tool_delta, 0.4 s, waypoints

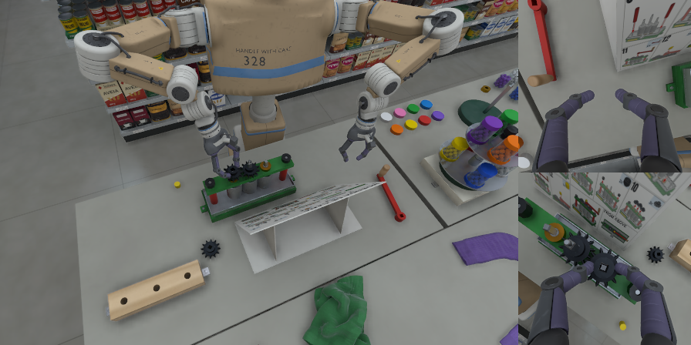R -63 738 487, 37 89 -26, -55 -2 -83, 30, tips 0 -23 145, 0 23 147. L 368 797 585, 3 98 -19, -99 0 -16, 31, tips 0 24 146, 0 -23 146. Base. Camera 944, 3 84 54, 100 -3 0

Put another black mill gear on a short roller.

R495499508500500500485t500518492i500471487 L500500500500500500501t500500500i500500500 B500500500
